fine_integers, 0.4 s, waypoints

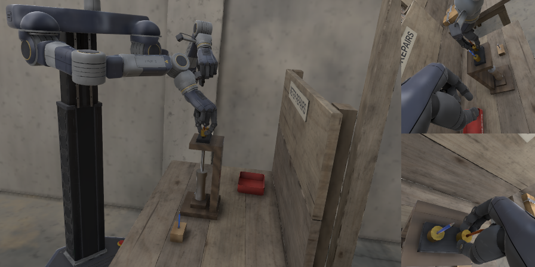R 510 161 312, 0 -1 -100, 96 29 0, 13, tips 16 33 124, 23 61 125, 6 61 125, -10 40 63, -21 39 57. L 312 327 434, 0 0 -100, -86 51 0, 5, tips 15 -32 124, 16 -61 125, 6 -44 74, -10 -40 66, -21 -39 60. Base. Camera 1285 -613 642, -68 67 -30, 68 73 6
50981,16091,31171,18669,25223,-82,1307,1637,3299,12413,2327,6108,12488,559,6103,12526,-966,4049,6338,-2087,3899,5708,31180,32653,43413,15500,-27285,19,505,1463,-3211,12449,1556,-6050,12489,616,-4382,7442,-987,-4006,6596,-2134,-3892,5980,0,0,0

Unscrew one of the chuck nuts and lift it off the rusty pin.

50937,16087,31172,8377,30322,24,0,1624,4830,11924,2227,5308,12288,546,5265,12125,-960,4050,5873,-1987,3899,5408,31183,32704,43368,15508,-27279,17,553,1467,-3222,12449,1524,-6115,12500,611,-4369,7437,-990,-4008,6600,-2104,-3894,5991,-1,1,-1
